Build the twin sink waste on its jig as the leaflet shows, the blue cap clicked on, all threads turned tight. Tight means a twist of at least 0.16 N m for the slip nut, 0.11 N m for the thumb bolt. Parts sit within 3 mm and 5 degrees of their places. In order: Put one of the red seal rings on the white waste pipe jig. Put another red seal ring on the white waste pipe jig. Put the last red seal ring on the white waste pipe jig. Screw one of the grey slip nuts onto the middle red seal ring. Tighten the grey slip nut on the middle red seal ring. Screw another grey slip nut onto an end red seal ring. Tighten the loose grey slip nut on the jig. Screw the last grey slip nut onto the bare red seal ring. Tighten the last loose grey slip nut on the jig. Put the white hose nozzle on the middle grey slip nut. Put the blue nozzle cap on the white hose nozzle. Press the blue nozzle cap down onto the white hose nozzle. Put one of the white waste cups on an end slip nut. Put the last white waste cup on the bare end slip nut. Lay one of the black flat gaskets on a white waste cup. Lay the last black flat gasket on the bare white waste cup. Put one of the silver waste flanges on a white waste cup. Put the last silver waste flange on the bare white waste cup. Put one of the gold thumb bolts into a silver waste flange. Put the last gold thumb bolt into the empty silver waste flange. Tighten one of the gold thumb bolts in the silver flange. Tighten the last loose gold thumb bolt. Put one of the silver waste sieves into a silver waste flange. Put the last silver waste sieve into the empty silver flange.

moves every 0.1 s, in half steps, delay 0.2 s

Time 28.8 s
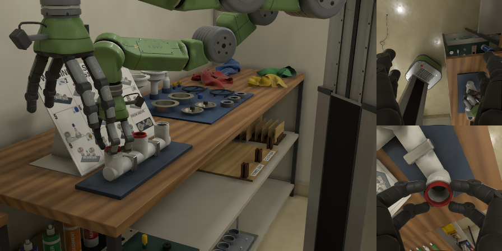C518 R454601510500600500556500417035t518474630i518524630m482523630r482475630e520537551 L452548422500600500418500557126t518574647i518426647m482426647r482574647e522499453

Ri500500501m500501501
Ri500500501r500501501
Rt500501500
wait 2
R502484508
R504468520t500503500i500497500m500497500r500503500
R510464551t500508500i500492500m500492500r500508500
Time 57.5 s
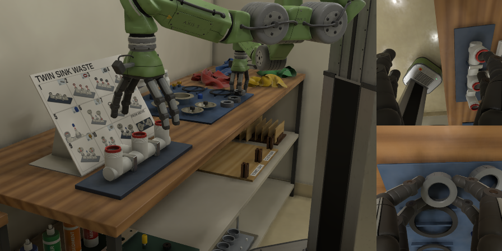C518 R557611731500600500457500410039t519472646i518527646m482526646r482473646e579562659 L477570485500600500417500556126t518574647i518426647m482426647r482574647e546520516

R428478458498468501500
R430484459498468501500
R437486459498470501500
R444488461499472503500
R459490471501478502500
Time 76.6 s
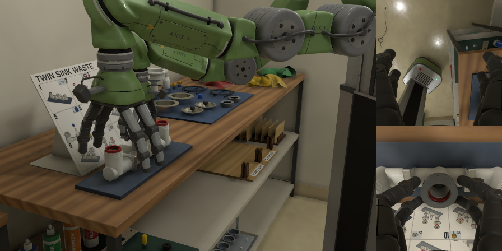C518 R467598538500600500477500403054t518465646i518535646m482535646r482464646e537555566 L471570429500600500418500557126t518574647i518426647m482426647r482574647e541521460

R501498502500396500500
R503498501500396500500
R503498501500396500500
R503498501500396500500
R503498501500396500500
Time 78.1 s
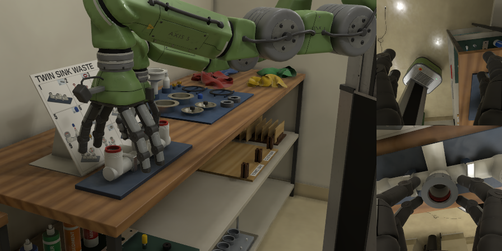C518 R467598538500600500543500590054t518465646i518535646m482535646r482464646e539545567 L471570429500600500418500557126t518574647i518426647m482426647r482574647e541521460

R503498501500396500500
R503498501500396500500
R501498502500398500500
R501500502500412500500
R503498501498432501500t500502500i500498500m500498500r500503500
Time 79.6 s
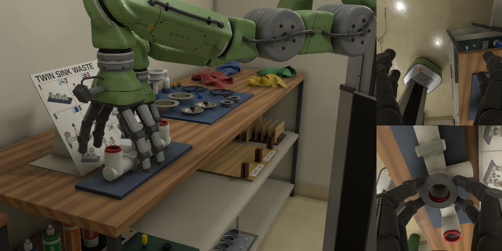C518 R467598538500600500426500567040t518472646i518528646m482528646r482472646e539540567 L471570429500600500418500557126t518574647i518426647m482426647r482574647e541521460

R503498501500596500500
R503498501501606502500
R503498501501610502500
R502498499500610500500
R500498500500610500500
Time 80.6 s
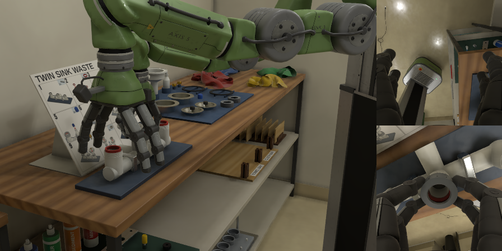C518 R467598538500600500587500550039t518472646i518527646m482527646r482473646e538546567 L471570429500600500418500557126t518574647i518426647m482426647r482574647e541521460

R503498501501610502500
R503498501501610502500
R503498501500608500500
R501498502500608500500
R501498502500610500500
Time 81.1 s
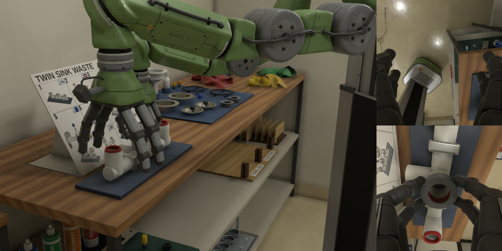C518 R467598538500600500588500452039t518473646i518527646m482527646r482473646e538550567 L471570429500600500418500557126t518574647i518426647m482426647r482574647e541521460

R503498501500610500500
R501498502500608500500
R500498500500608500500
R503498501501610502500
R503498501501610502500
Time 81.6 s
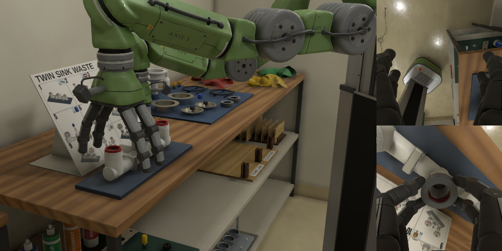C518 R467598538500600500505500400039t518473646i518527646m482527646r482473646e537554567 L471570429500600500418500557126t518574647i518426647m482426647r482574647e541521460

R501498502500608500500
R501498502498608501500
R501498502498610501500
R503498501500610500500
R501498502500606500500
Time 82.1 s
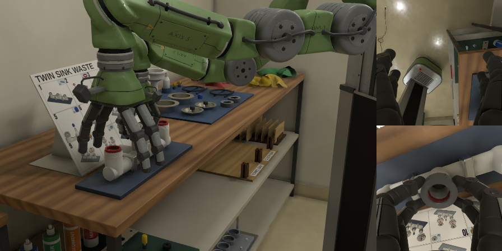C518 R467598538500600500417500444039t518473646i518527646m482527646r482473646e536557566 L471570429500600500418500557126t518574647i518426647m482426647r482574647e541521460

R503498501500586500500
R503496501500562500500t500507498i500489497m500489497r500512497
R503498501500534500500t500502499i500496499m500496499r500504499
R503498501500512500500t500499500i500501500m500501500r500499500
R503496501500498500500t500499500i500501500m500501500r500499500
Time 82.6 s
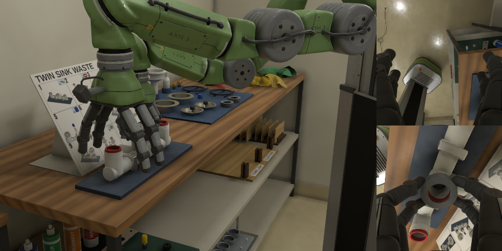C518 R467598538500600500400500510039t519472646i518527646m482527646r482472646e536558566 L471570429500600500418500557126t518574647i518426647m482426647r482574647e541521460

R503498501500486500500t500499500i500502500m500502500r500499500
R503498501500460500500t500498500i500502500m500502500r500498500
R503498501500436500500t500495500i500506500m500506500r500495500
R503498501500416500500t500493500m500507500r500494500
R503498501500402500500t500496500m500505500r500496500
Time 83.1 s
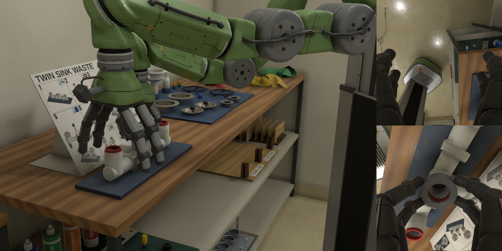C518 R467598538500600500401500483047t519468646i518531646m482531646r482469646e536558566 L471570429500600500418500557126t518574647i518426647m482426647r482574647e541521460

R501498502500398500500m500502500
R503500501500398500500t500500501
R503498501500398500500
R503498501500398500500
R503498501500396500500
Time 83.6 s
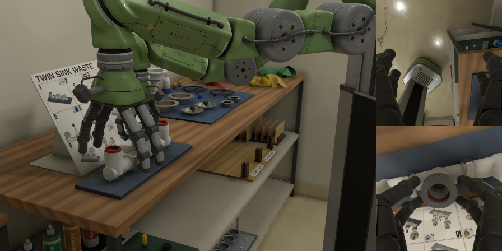C518 R467598538500600500455500411055t519464647i518535646m482536646r482465646e537556566 L471570429500600500418500557126t518574647i518426647m482426647r482574647e541521460

R501498502500396500500
R503498501500398500500
R503500501500398500500
R503498501500398500500
R503498501500398500500
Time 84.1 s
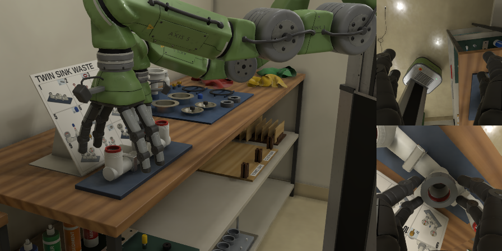C518 R467598538500600500548500412055t519464647i518535646m482536646r482465646e537553567 L471570429500600500418500557126t518574647i518426647m482426647r482574647e541521460

R503498501500396500500
R501498502500396500500
R503498501500398500500
R503498501501398502500
R503498501498398501500
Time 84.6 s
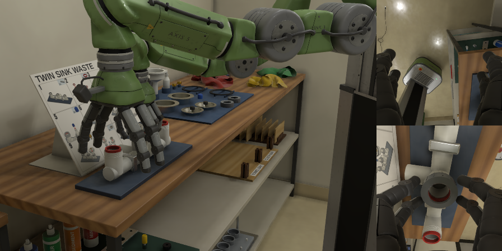C518 R467598538500600500599500490055t519464647i518535646m482536646r482465646e538550567 L471570429500600500418500557126t518574647i518426647m482426647r482574647e541521460

R503498501500398500500
R501498502500398500500
R503500501500396500500
R503500501500396500500
R503498501500396500500
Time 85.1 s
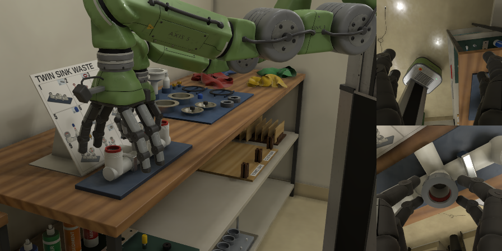C518 R467598538500600500565500576055t519464647i518535646m482536646r482465646e538547567 L471570429500600500418500557126t518574647i518426647m482426647r482574647e541521460

R503496501498398501500
R501498502498400501500
R501500504500414500500
R503498501500434500500t500503500i500498501m500498501r500502501
R503498501500458500500t500505500i500496501m500495501r500505501
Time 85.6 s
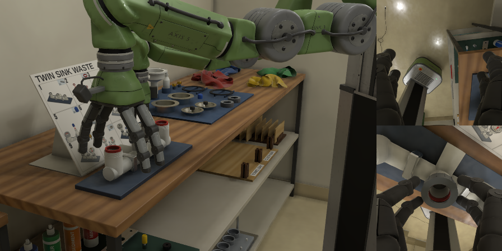C518 R467598538500600500479500598055t519464647i518535646m482536646r482465646e539543567 L471570429500600500418500557126t518574647i518426647m482426647r482574647e541521460

R503498501501476502500t500505499i500495500m500495500r500505500
Rt500506500i500495500m500495500r500505500
R503498501500498500500t500505500i500495500m500494500r500506500
Rt500501500i500498500m500498500r500502500
Rt500504499i500492498m500492498r500507498
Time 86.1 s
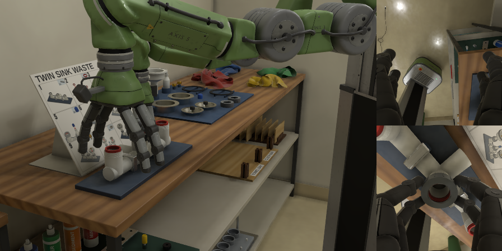C518 R467598538500600500459500591042t519471647i518530647m482530647r482471647e539542567 L471570429500600500418500557126t518574647i518426647m482426647r482574647e541521460

R501500502500504500500t500509497i500486496m500486496r500514496
R501500502500520500500t500511497i500483495m500483495r500517495
R503498501498544501500i500485496
R503498501498572501500
R503498501500592500500
R503498501500602500500
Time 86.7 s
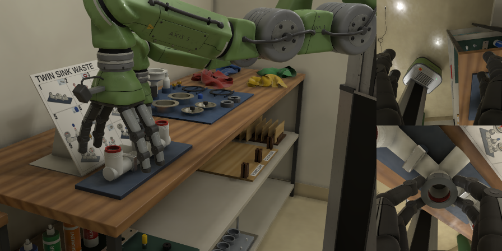C518 R467598538500600500481500598039t519473646i518527646m482528646r482472646e539544567 L471570429500600500418500557126t518574647i518426647m482426647r482574647e541521460

R502498499500602500500
R502498499500604500500
R503498501500604500500
R503496501500604500500
R500496500500604500500
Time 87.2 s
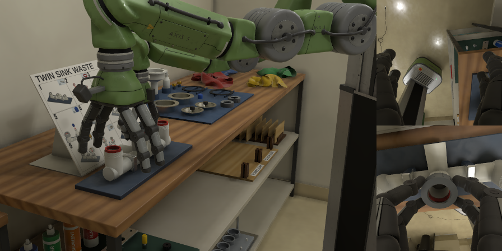C518 R467598538500600500569500573039t519473646i518527646m482528646r482472646e538548567 L471570429500600500418500557126t518574647i518426647m482426647r482574647e541521460

R500496500500604500500
R503496501500604500500
R503496501500604500500
R500496500500604500500
R500496500500602500500
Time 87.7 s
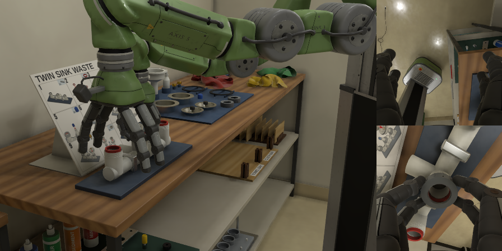C518 R467598538500600500599500484039t519473646i518527646m482528646r482472646e538551567 L471570429500600500418500557126t518574647i518426647m482426647r482574647e541521460

R503496501500602500500
R501496502500604500500
R500496500500604500500
R503496501501604502500
R503496501501604502500
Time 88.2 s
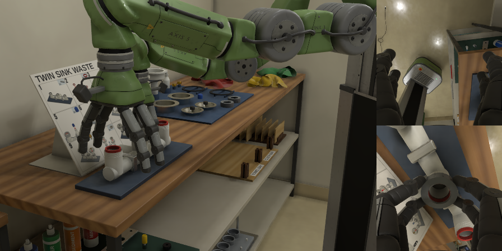C518 R467598538500600500543500410039t519473646i518527646m482528646r482473646e537554567 L471570429500600500418500557126t518574647i518426647m482426647r482574647e541521460

R501496502500604500500
R501496502500600500500
R503496501500588500500
R501496502498572501500
R503496501498558501500
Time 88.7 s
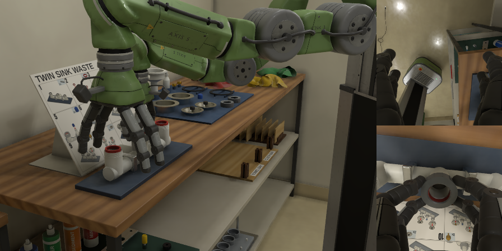C518 R467598538500600500452500412038t519473646i518527646m482527646r482473646e536557566 L471570429500600500418500557126t518574647i518426647m482426647r482574647e541521460

R503496501500550500500t500511497m500487497r500514496
R506498498500542500500m500490498r500511497
R507498496500534500500
R507496496500522500500t500514496m500492498r500508497
hold
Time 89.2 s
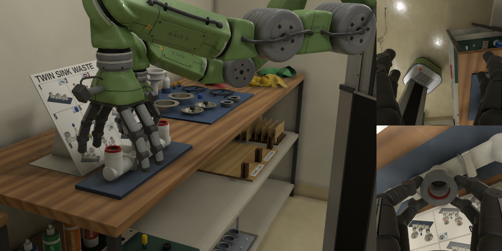C518 R467598539500600500418500442043t519470646i518529646m482525646r482475646e536558566 L471570430500600500418500557126t518574647i518426647m482426647r482574647e541521460

Rm500489497r500511497
R504498499
Rt500509498i500488497m500491498r500509498
Rt500503499i500496499m500497499r500503499
Rt500499500i500501500m500501500r500499500
Rt500499500m500501500r500499500
R504498499t500498500i500502500m500502500r500499500
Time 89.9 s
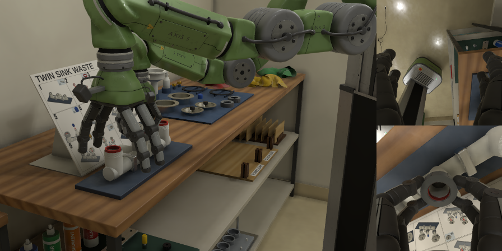C518 R467598538499600500415500447042t519470646i518529646m482526646r482473646e536558566 L471570429500600500418500557126t518574647i518426647m482426647r482574647e541521460

Rt500498500i500502500m500502500r500498500
Rt500495500i500505500m500507500r500494500
Rt500496500r500493500
Rt500498500r500493500
Rr500497500
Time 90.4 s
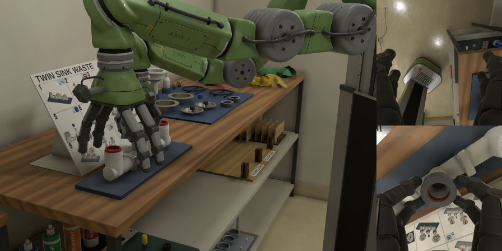C518 R467598538500600500415500448053t519465646i518534646m482533646r482467646e536558566 L471570429500600500418500557126t518574647i518426647m482426647r482574647e541521460

R503496501
R503482501
R505468509500502500500t500499500i500502500m500502500r500499500
R513462540500504500500
R522462573500506500500
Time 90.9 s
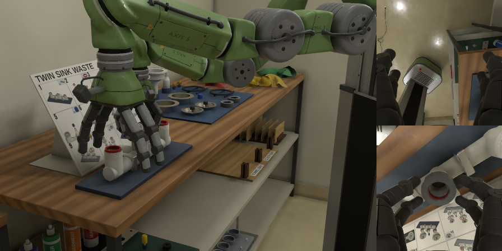C518 R467595538500600500414500448055t519465646i518535646m482535646r482464646e536557566 L471570429500600500418500557126t518574647i518426647m482426647r482574647e541521460

R527470594499512498500
R530480604499518498500
R532490605502522499500
R534498605502522499500
R536504604502522499500
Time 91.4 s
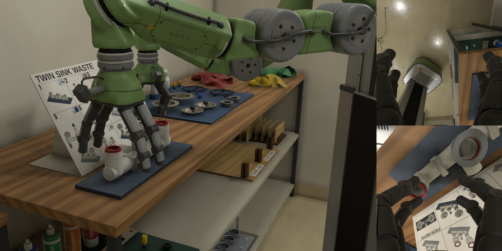C518 R474588562499600499408499460057t519464646i518536646m482536646r482463646e545554577 L471570429500600500418500557126t518574647i518426647m482426647r482574647e541521460

R538506603501522497500
R538508601501522497500
R538510603502522499500
R540514603502522499500
R541514600502522499500
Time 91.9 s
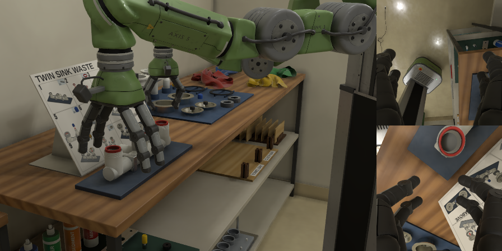C518 R484590590500600499402500479057t519464646i518536646m482536646r482463646e556555586 L471570429500600500418500557126t518574647i518426647m482426647r482574647e541521460

R543512599502522499500
R545512599502522499500
R547514598502522499500
R546514596502522499500
R546514596502522499500
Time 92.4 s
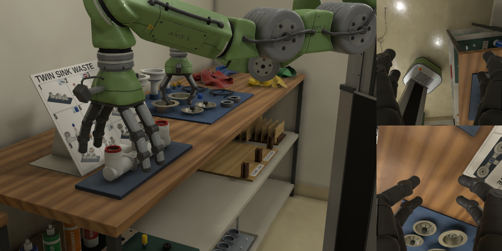C518 R496594616500600499400500500057t519464646i518536646m482536646r482463646e564558591 L471570429500600500418500557126t518574647i518426647m482426647r482574647e541521460

R548512596502522499500
R550512595502522499500
R552512594502522499500
R554512594502522499500
R554512594502520499500
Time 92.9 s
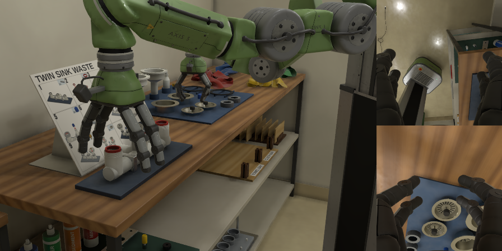C518 R509597642500600500402500520057t519464646i518536646m482536646r482463646e566561597 L471570429500600500418500557126t518574647i518426647m482426647r482574647e541521460

R555512591502520499500
R557512591502522499500
R557512591502522499500
R557512589502520499500
R558514588502520499500
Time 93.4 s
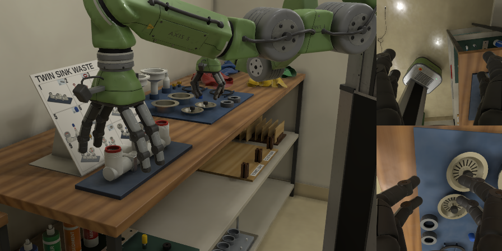C518 R522601665500600500407500538057t519464646i518536646m482536646r482463646e566562604 L471570430500600500418500557126t518574647i518426647m482426647r482574647e541521460

R560514588502520499500
R559516584502514499500
R557516576502508499500
R544514557
R529508537
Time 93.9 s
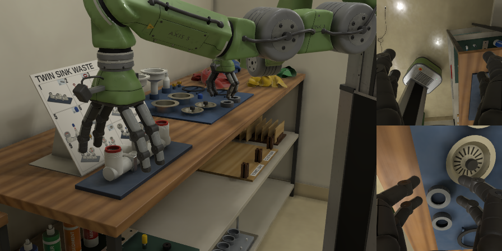C518 R540606690500600499415501553057t519464646i518536646m482536646r482463646e567560620 L471570430500600500418500557126t518574647i518426647m482426647r482574647e541521460

R514502517
hold
hold
hold
hold
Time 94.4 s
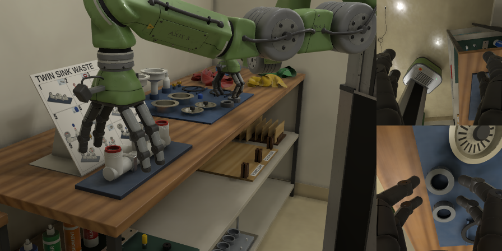C518 R543607695500600500415500553057t519464646i518536646m482536646r482463646e567559624 L471570430500600500418500557126t518574647i518426647m482426647r482574647e541521460

hold
hold
R501498497
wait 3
R502508499e499514503
R502518499
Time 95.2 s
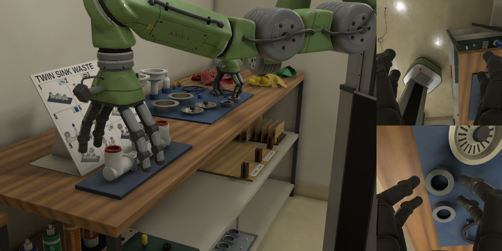C518 R543607695500600500415500553057t519464646i518536646m482536646r482463646e567560623 L471570430500600500418500557126t518574647i518426647m482426647r482574647e541521460

R502530499
R501534502501502502500t500503500i500497500m500498500r500503500
R502532499t500508500i500492500m500492500r500508500
R502520499t500501500i500498500m500498500r500502500
R502510499t500505499i500492499m500492499r500508499
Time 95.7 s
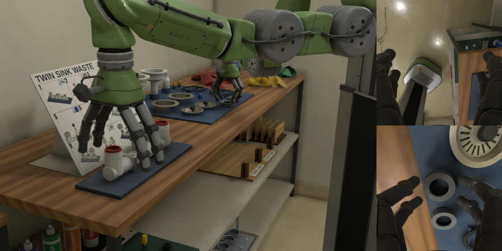C518 R543614695500600500415500553054t519465646i518535646m482535646r482465646e568563623 L471570430500600500418500557126t518574647i518426647m482426647r482574647e541522460

Rt500504500i500497500m500497500r500503500
Ri500496500m500496500r500504500
Rt500499501i500500501m500501501r500500501
Rt500503499i500493499m500494499r500506499
Rt500508498i500486497m500487497r500513497
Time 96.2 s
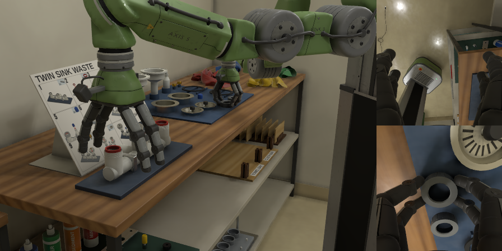C518 R543616695500600500415500553043t519471647i518530647m482530646r482470647e568564623 L471570430500600500418500557126t518574647i518426647m482426647r482574647e541522460

Rt500511497i500483495m500483496r500517495
Rm500485496
R501496497
R498482494
R493468485500498500500
R480452464500492500500
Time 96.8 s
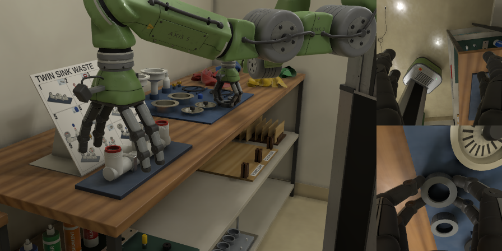C518 R543616695500600500415500553039t519472646i518527646m482527646r482472646e568563623 L471570430500600500418500557126t518574647i518426647m482426647r482574647e541522460

R467442445500486500500
R463452438500474500500
R464470440498466501500
R464482442498462501500
R467486445498462501500
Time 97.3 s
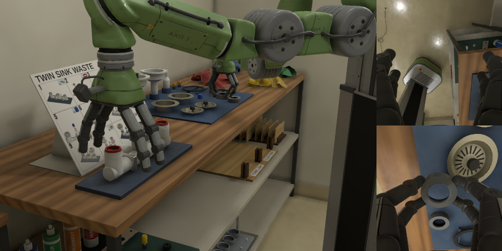C518 R535604684500600501409499540039t519472646i518527646m482527646r482472646e566563615 L471570430500600500418500557126t518574647i518426647m482426647r482574647e541522460

R468488447497462499500
R469488449500462500500
R470490447500462500500
R472492446498464501500
R471492451498464501500
